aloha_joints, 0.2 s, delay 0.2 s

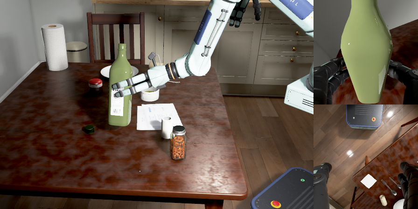R joints -41 36 -7 88 -36 82 -73, 530 49 328, 0 0 -100, 0 100 0, 152, tips 0 -92 177, 15 90 178, -15 90 178. L joints 36 32 -13 116 18 -60 80, 558 745 181, 64 68 -36, 62 -74 -28, 70, tips 0 52 176, 15 -41 178, -15 -41 178. Torso joints 498. Camera -348 1399 696, 66 -60 -46, -67 -74 1
[0.631, 0.555, -0.227, 2.032, 0.319, -1.043, 1.403, 0.46, 0.000, 0.052, 0.176, 0.015, -0.041, 0.178, -0.015, -0.041, 0.178, -0.715, 0.622, -0.126, 1.532, -0.635, 1.424, -1.268, 1.00, 0.000, -0.092, 0.177, 0.015, 0.090, 0.178, -0.015, 0.090, 0.178, 0.498]

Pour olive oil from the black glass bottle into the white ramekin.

[0.835, 0.544, -0.173, 1.904, 0.131, -0.898, 1.676, 0.37, 0.000, 0.020, 0.170, 0.015, -0.019, 0.173, -0.015, -0.019, 0.173, -0.715, 0.620, -0.126, 1.536, -0.635, 1.422, -1.267, 1.00, 0.000, -0.092, 0.177, 0.015, 0.090, 0.178, -0.015, 0.090, 0.178, 0.498]
